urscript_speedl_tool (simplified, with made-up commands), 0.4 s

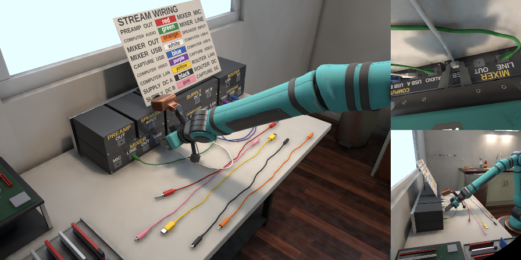R -101 640 882, -58 63 51, -66 0 -75, 17. Camera 677, 0 56 83, 100 0 0

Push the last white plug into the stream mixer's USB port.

speedl(in_tool([-0.004, 0.000, 0.006, 0.00, 0.00, 0.00]), a=5)
rq_move(255)
